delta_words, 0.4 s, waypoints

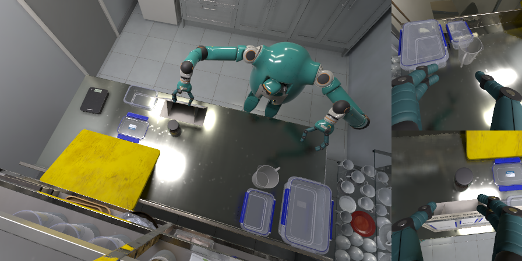R -126 1104 613, -19 88 -43, -95 -5 32, 77, tips 0 -48 146, 12 46 146, -12 46 147. L 592 1064 316, -42 68 -59, -82 -1 57, 69, tips 0 44 145, 12 -42 146, -12 -42 146. Base. Camera 2246, -3 93 35, 100 4 0

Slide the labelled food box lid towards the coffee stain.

R right 0 open 1t500500500i500500500m500501500 L right 0 open 1t500499500i500500500m500500500 B495440525
